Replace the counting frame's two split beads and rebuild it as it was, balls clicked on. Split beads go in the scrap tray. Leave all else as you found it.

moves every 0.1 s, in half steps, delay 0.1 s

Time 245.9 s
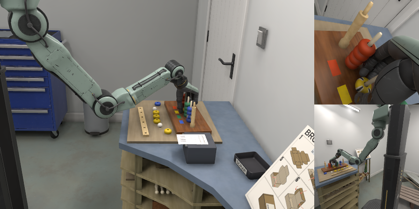C524 R538657589500600500567500574029t519531648i531580650m509580650r487549580e449628527

Rt500502499i499499499m499497498
Rt501508498i499496499m499494498r500500497
R500496500t502516496i499495498m499493497r500500496
R500466498i499494498
R500432500t501515496i499492498m500492497r500500497
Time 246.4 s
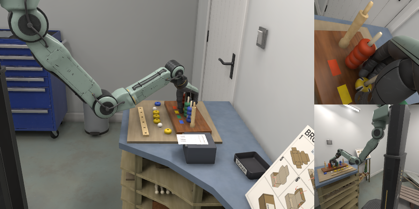C524 R538657589500600500567500574026t520533648i531578650m508577650r487549577e449628527

R500412500r500500497
R500408502m500492498r500500497
R500412502r500500497
R502420498498502500500r500501497
R520446480500510500500
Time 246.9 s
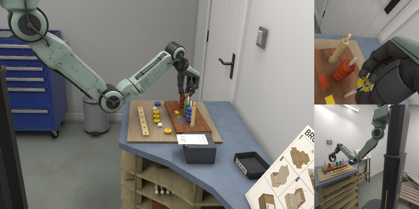C524 R538635590501600500567499574025t520533648i531577650m508577650r487549572e456622530

R537474459502518498500r500501497
R553492435500524498500
R560496423500530496500
R560502419502532494500r500502499
R558510417502532494500
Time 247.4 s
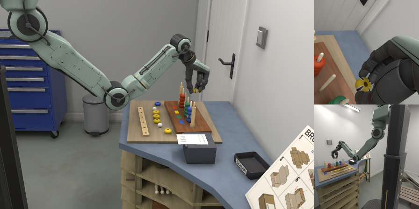C524 R549627576503600500580498560025t520533648i531577650m508577650r487550569e461619527

R556516417502532494500
R554520415500532492500
R552524415500532492500
R550526417502532494500
R550528413502532494500
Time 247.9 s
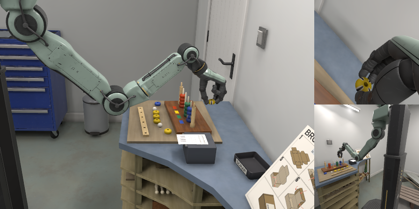C524 R565631553508600501594492533025t520533648i531577650m508577650r487552568e462620518

R548532411500532494500
R546534413500534494500
R544532415500534492500
R542532415500532492500
R542536415500532494500
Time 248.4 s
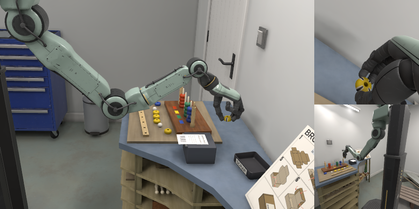C524 R579640528513599499599487501025t520533648i531577650m508577650r487552568e464621511

R540536413502532494500
R538536413502532492500t500514496r499500499
R536534411500532492500
R532532413500532494500
R522526427500526494500
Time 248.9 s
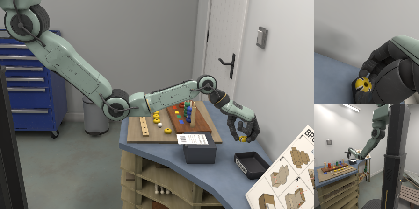C524 R590650503518598496594482471025t519533648i531577650m508577650r486552567e467618504

R515518446500518496500
R507508472500510498500
R502502492498504498500
hold
hold
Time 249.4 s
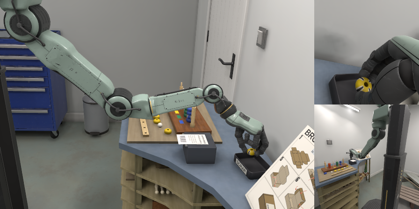C524 R594654491519598493588480457025t519533648i531577650m508577650r486552567e469616501

R502522496
R506544494500502500500
R504546496
R502536500
R500520502
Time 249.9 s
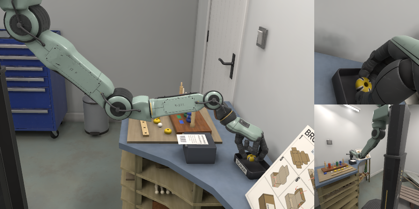C524 R595661490519598493588479456025t519533648i531577650m508577650r486552567e469616501

R498504502
hold
R500500500
Rt501511498i499495499m500494498
R500502500t500504499i500498499m500498499
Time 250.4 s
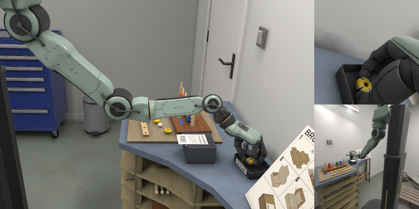C524 R595664491520598493588479456025t519533648i531577650m508577650r486552567e469616501

Rt500499500i500501500m500501500
hold
Ri500501500m500501500
Rt500499500i500501500m500501500
R500496500t500497500i500503500m500503500
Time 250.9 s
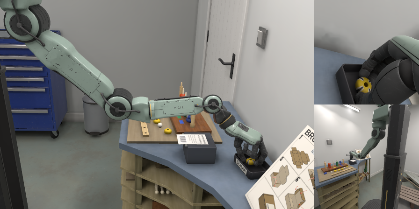C524 R595664491520598493588479456028t519531648i531579650m508579650r486552567e469616501

R500476500500498500500t500493500i500508500m500508500r500499504
R496454500500494500500t501495500i500506500r501497507
R482444500500484502500m500504499r501497508
R466446503498472504500t501501500r501498508
R456452509496464504500
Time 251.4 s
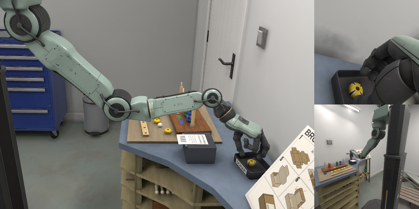C524 R593655491520598494590480462041t519525648i531586650m508587650r487549574e467618500

R450458517498462504500
R446466523498462504500r500500502
R445470527498462506500
R445474529498464506500
R445478531498464506500
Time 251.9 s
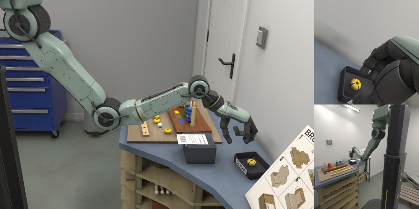C524 R579644496518598497598482496040t520527648i531586650m508586649r487548580e459625497

R443482533498462506500
R443484535498462506500
R443488537498462506500
R443492537498462506500
R443494537498462506500
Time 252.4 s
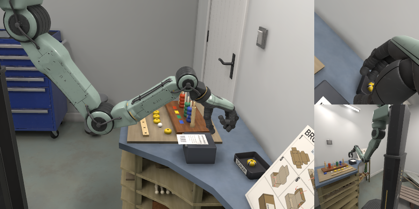C524 R563639505515599500594486531040t520527648i531586650m508586649r487548580e454629496

R443498537498464506500
R443500539498464506500
R445500541498462506500
R445504541498462506500
R445510543498462506500
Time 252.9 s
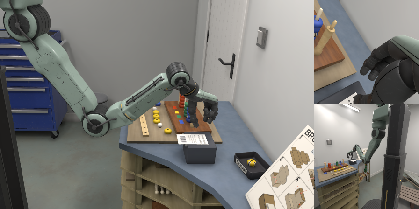C524 R547638516511599501577490562040t520527648i531586650m508586649r487548580e450632496

R445512543498462506500
R447514545498462506500
R449518545498464506500
R449522545498464508500
R451528545498462506500
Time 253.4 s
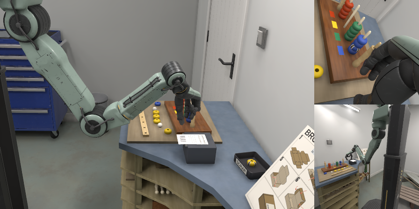C524 R532641528507600502551495586040t520527648i531586650m508586649r487548580e447634499

R455532543498462506500
R459536543498464506500
R465540539498464506500
R471542535498466504500
R477538529498472504500
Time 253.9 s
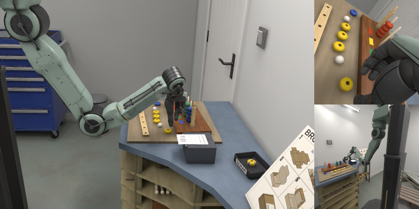C524 R520650540501600501517499598040t520527648i531586650m508586649r487548580e444635503

R488522516500486502500
R498506504500496500500
hold
hold
R500516496
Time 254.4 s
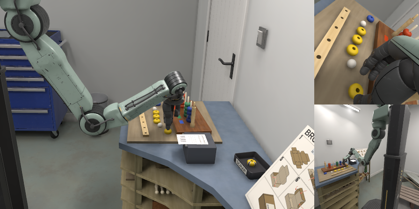C524 R517655544500600500504500600040t520527648i531586650m508586649r487548580e444635505

R502534494
R502536496
R502528498
R500516500
hold
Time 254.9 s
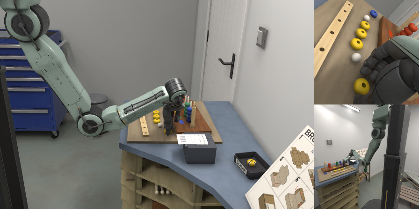C524 R517662543500600500504500600040t520527648i531586650m508586649r487548580e442636504

hold
hold
R500502500i499498500m500499500
R502502498t500504500i499495500m500496500
Rt500508500i500491500m500492500
Rt500510500i500489500m500490500
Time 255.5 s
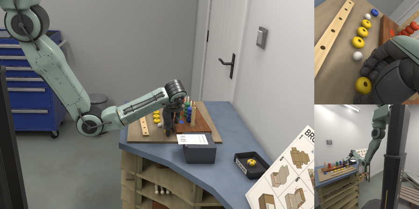C524 R517663543500600500504500600038t520527648i531584650m508585649r487548580e441637504

Rt500508500i500495500m500496500
Rt500497500i500500499
Rt501504498i499495498m500499499r500500499
R500498500500502500500t501510497i499492498m500495498r500500497
R502476506500506500500t502516496i499491498m500494498r500500496
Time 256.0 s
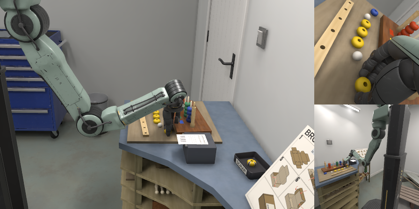C524 R517663543500600500504500600028t519531649i531579650m508578649r487548580e441637504

R506448514500512500500r500500496
R513428532500520500500r500500496
R519418546500526500500r500500497
R525416555500530500500r500500497
R529416561502530500500r500501497
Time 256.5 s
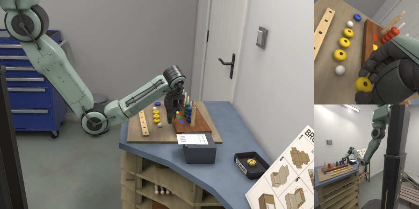C524 R520649549500600500519500598025t520533648i531578650m508577649r487548574e446634507

R529422565502530500500
R532428571500530500500r500501497
R534436577500528500500
R538446583500528500500r499501498
R540470587500530498500
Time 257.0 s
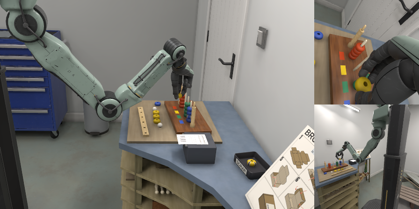C524 R529627568499600500547501588025t520533648i531578650m508577649r487549569e457625519

R540494587500530498500r500502499
R532516569502524498500
R521530546502516498500
R510524522500510498500
hold
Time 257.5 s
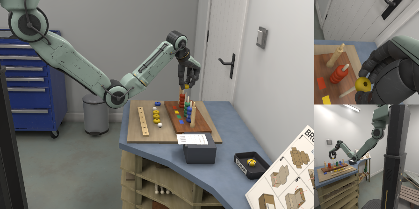C524 R538627589499600500566501575025t520533648i531578650m508577649r487552568e460618531

hold
hold
hold
hold
R500512498
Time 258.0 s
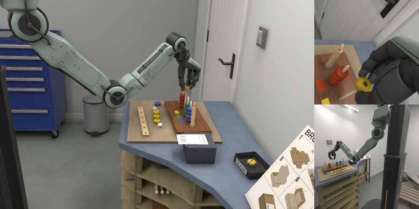C524 R538628589500600500568501574025t520533648i531578650m508577649r487552568e459619532

R500526498
R500538498
R502546498
R502560500
R500572500
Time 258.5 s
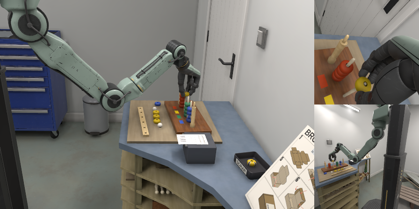C524 R539637589499600500568501574025t520533648i531578650m508577649r487552568e456622530

R498578500
R500572500502500498500
R500556500
R498538498
R498520500
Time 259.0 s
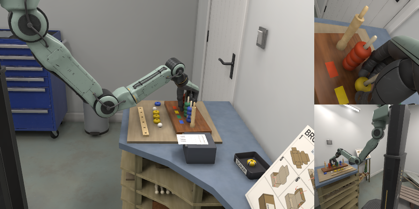C524 R539656589500600500568500574025t520533648i531578650m508577649r487552568e450627527

hold
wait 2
R500500500t501507499i499496499m500497499
Rt499500500i500499500m500499500
Rt500499500i500501500m500501500
R500502500
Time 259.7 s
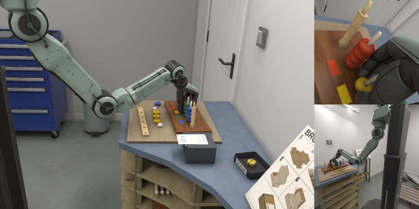C524 R539657589500600500568500574026t519532648i531578650m508577649r487552568e449628526

Rt501500500i500501500m500502500
R500496500t500499500i500502500
R500472500t500495500i500506500m500506500r500500501
R500444500t500494500i499508500m500506500r500498505
R500418500t500496500i499505500m500505500r500499506
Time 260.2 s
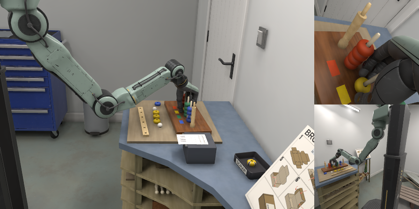C524 R538655589500600500568500574032t519530648i532581650m508581649r487552568e450627527

R500404500t500499500r500499506
R500410500r500499506
R498424498m500501500r500498505
R488434492498504502500r500499504
R474446483500510502500
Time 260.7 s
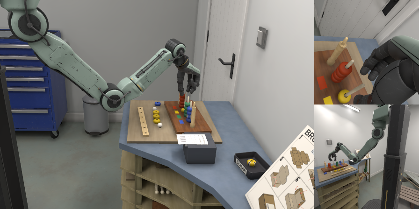C524 R538632589500600501568499574041t519526648i531586650m508586649r487549577e457621530

R449474467500514500500
R429506454500516500500
R423534450500516502500
R427552454498516502500
R433566457498518502500
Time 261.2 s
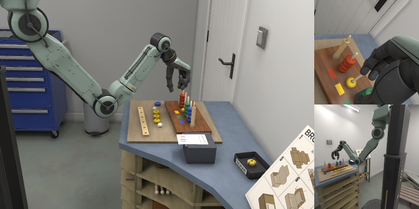C524 R524628580501600501577499564041t519526648i531586650m508586649r487549579e447629526

R439576461498518502500
R445582465498516502500
R453582469500516500500
R465570477500514500500
R476552485498510502500
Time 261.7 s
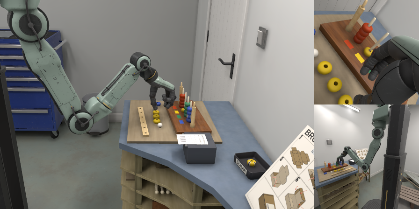C524 R508648569500600501586499550041t519526648i531586650m508586649r487549579e424642515

R488528492
hold
R500500500500500500500
hold
R500502500
R500518502
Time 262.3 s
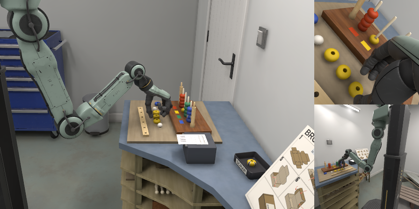C524 R504655567500600500589500546041t519526648i531586650m508586649r487549579e417644512

R500534502
R500536500
R500526500
R500514500
hold
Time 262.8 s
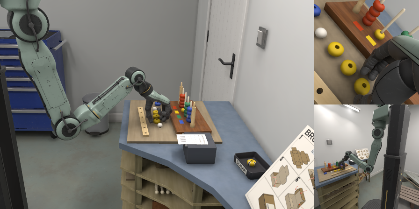C524 R504663567500600500589500546041t519526648i531586650m508586649r487549579e414645510

R500500500
hold
Rt500501500i500497499m500499500
R500500500t500504500i500494499m500495500
R500502500t500508500i500491500m500492500
Rt500510500i500490500m500490500
Rt500501500i500501500m500499500
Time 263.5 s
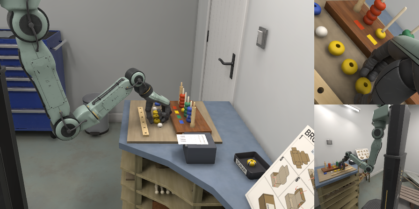C524 R504663567500600500589500546032t519530648i531581650m508582650r487549579e414645510

Rt501506498i500500499m500499499r500500498
Rt501512497i499497499m500497498r500500496
Rt501514497i499494499m500494498
R500496500t501509498r500500497
R506474504500496500500t501510498i499493498m499493498r500500497
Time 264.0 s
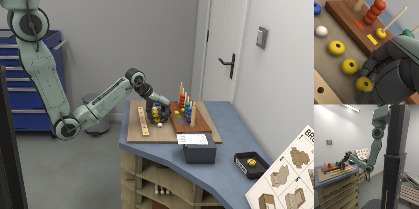C524 R504663567500600500589500546026t520534648i531579650m508579649r487549576e414645510

R516448510500492500500r500500497
R530430517500488500500r500500497
R541418527500484500500i499495499r500501497
R549414533500482500500
R555414535500482500500m500495499r500501497
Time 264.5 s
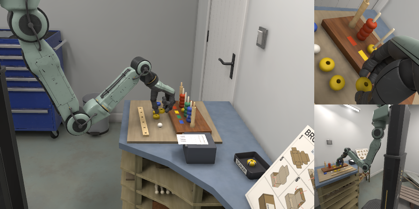C524 R510649571500600500584500554026t520533648i530578649m507578649r487549571e427641516

R559420537500482500500
R565426541500482500500t500512497i500494498r500501498
R571440546500484500500t500513497i499493498m500494498
R575458548502484500500r499502499
R565490543502486498500t501513497
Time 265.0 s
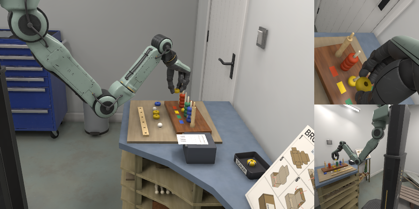C524 R528628582500600499573501568025t519534648i531578649m507578650r487551568e451626528

R547516529502490498500
R522516516
R506506504
R500502500500500498500
hold
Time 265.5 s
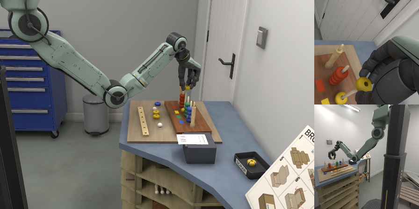C524 R538628589499600500567500574025t519534648i530578649m507578650r486552568e459619531

R500504500
R498512498
R498522498
R498528498
R498534498
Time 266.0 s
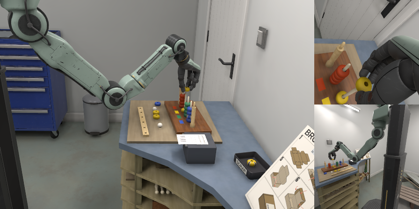C524 R538630589500600500567500574025t519534648i530578649m507578650r486552568e458620531

R500548500
R500564500
R500568500
R500564498
R500550498
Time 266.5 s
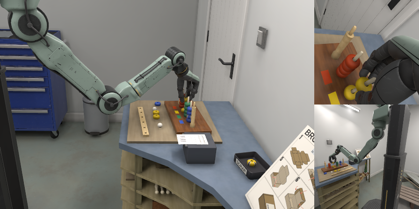C524 R538645589500600500567500574025t519534648i530578649m507578650r486552568e453625528

R500532498
R500516498
hold
hold
R500502500t500509498i499495499m500495498
